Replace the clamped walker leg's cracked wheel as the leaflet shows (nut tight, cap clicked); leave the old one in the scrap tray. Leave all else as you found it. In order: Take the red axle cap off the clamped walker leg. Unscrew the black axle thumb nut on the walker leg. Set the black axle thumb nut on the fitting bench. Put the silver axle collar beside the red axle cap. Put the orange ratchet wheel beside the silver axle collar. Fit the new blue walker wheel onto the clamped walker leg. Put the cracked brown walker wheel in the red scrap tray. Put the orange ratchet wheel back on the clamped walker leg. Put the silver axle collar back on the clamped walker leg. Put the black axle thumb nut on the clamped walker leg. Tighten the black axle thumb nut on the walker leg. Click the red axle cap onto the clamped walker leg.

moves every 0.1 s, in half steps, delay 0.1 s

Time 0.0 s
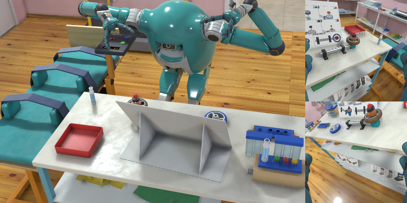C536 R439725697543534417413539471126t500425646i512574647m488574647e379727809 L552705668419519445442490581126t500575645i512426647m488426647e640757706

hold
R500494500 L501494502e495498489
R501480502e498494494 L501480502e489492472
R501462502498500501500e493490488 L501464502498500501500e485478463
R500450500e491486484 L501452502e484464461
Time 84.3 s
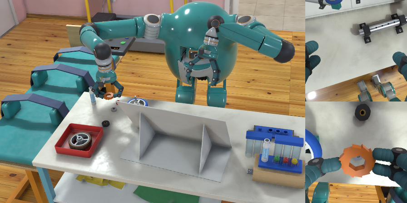C536 R432748606499600500401499516039t500472629i512528630m488529631e407702675 L532729602470587461420500560108t500563645i512438647m488438646e617706605

R576484491500534500500
R578494493500536500500e522494460
R576498491500536500500e526490459
R566508493500530500500
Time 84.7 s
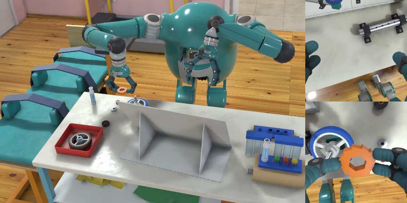C536 R449743604499600501409499541039t500472629i512528630m488529631e411701666 L532729602470587461420500560108t500563645i512438647m488438646e617706605

R552520493500522500500
R528538497502512500500
R508548501500504498500
R500550500500502498500
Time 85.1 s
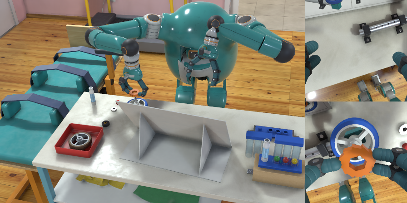C536 R460747603498600502417498556039t500472629i512528630m488529631e415702660 L532729602470587461420500560108t500563645i512438647m488438646e617706605

R500542500
R500524500
R500508500
hold
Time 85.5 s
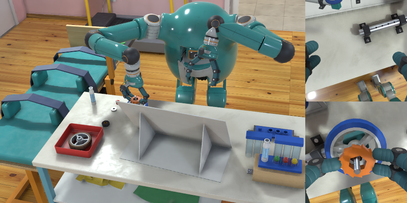C536 R460756603499600502417498556039t500472629i512528630m488529631e414706660 L532729602470587461420500560108t500563645i512438647m488438646e617706605

hold
R500504498503500495500
R497508496509498490500
R497508496510498488500
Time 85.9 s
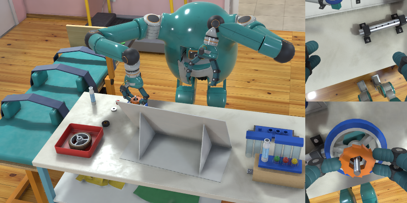C536 R460756603501600503418499557039t500472629i512528630m488529631e414706660 L532729602470587461420500560108t500563645i512438647m488438646e617706605

R500506498509500490500
R500504500
R500502500
R502502502
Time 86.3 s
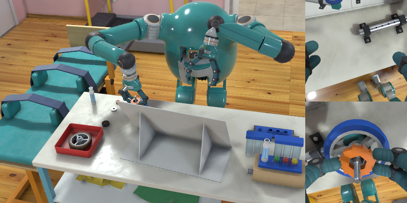C536 R460758603507599509417501556039t500472629i512528630m488529631e414708659 L532729602470587461420500560108t500563645i512438647m488438646e617706605

R505502503
R505502505
R505502503
R503502504
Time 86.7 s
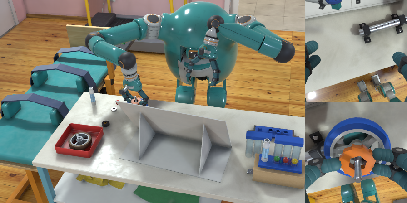C536 R461758603507599509417501556039t500472629i512528630m488529631e414708660 L532729602470587461420500560108t500563645i512438647m488438646e617706605

R503504504496500503500
R502506502495500507500
R500508500493500509500
R500508498491500510500
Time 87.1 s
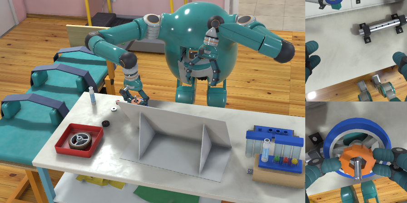C536 R461759603504600506417500556040t500472629i512528630m488529631e414708660 L532729602470587461420500560108t500563645i512438647m488438646e617706605

R498506498493500507500
R498504498
R500502500
hold
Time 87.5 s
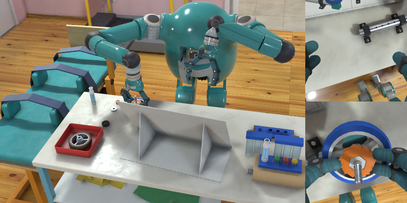C536 R460760603499600502417498556039t500472629i512528630m488529631e414708660 L532729602470587461420500560108t500563645i512438647m488438646e617706605

hold
Rt500505499i500496499m500496499
Rt500500499i500499500m500499500
Rt500498500i500501500m500501500
Rt500497500i500503500m500503500
Rt500497500i500504501m500504501
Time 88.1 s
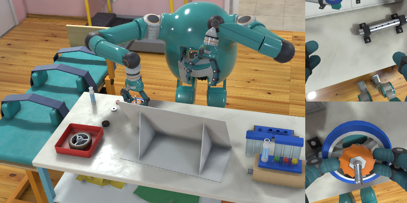C536 R460760603500600502417498556043t500470629i512529631m488530631e414708660 L532729602470587461420500560108t500563645i512438647m488438646e617706605

hold
Rt500498501m500501501
hold
hold
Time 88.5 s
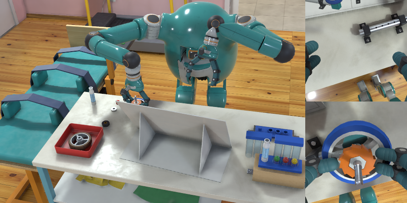C536 R460760603500600502417498556048t500468630i512532631m488533632e414708660 L532729602470587461420500560108t500563645i512438647m488438646e617706605

Rt500499501
R500486500
R500460500t500499501
R496432501498498502500
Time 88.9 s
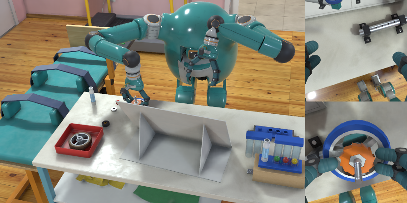C536 R460758603499600502417498556049t500467631i512532632m488533632e414707660 L532729602470587461420500560108t500563645i512438647m488438646e617706605

R487412506498496502500
R465428522500490500500t500504499i500495499m500495499
R434470540502480500500
R413504551502472502500m500496499e459492580
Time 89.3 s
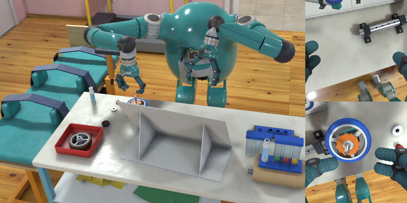C536 R455742606499600501414498551045t500468631i512531631m488530632e413701663 L532729602470587461420500560108t500563645i512438647m488438646e617706605

R408520554500470502500t500505499i500495499m500495499e460490590
R417538550500474502500t500503499i500499499m500498499 L500498500
R432560542500480502500t500505498i500497499m500496499
R454584528502486502500t500499500i500499500m500499500
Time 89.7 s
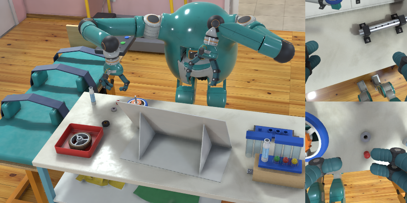C536 R436749617497600501405497532036t500473629i512526630m488526630e405700681 L532729602470587461420500560108t500563645i512438647m488438646e617706605

R478598512502492502500t500502499i500497499m500497499
R494592503t500500501i500498501m500499501
R500574500t500502500i500498500m500498500
R500548500t500500501i500500501m500500501
